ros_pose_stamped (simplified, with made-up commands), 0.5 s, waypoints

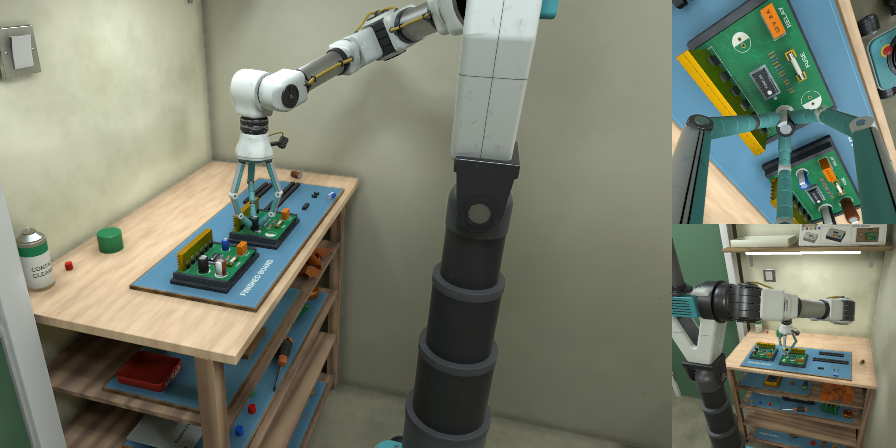R 477 -189 57, 1 6 -100, -52 85 4, 13, tips 0 -11 196, 12 7 198, -12 8 198. Base. Camera 17 828 567, 23 -88 -42, -96 -27 3
pose: {position: {x: 0.4771, y: -0.1890, z: 0.0565}, orientation: {x: -0.272, y: 0.962, z: 0.027, w: 0.014}}
gripper: {position: 0.0132}
thumb: {thumb_x: 0.0000, thumb_y: -0.0107, thumb_z: 0.1965}
index: {index_x: 0.0120, index_y: 0.0072, index_z: 0.1977}
middle: {middle_x: -0.0118, middle_y: 0.0079, middle_z: 0.1981}
base: {forward: 0.0000, left: 0.0000, turn_left: 0.000}

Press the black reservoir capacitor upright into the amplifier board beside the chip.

pose: {position: {x: 0.4742, y: -0.1895, z: 0.0429}, orientation: {x: -0.271, y: 0.962, z: 0.025, w: 0.010}}
gripper: {position: 0.0516}
thumb: {thumb_x: 0.0000, thumb_y: 0.0221, thumb_z: 0.1815}
index: {index_x: -0.0331, index_y: -0.0186, index_z: 0.1717}
middle: {middle_x: 0.0321, middle_y: -0.0188, middle_z: 0.1717}
base: {forward: 0.0004, left: -0.0003, turn_left: 0.001}
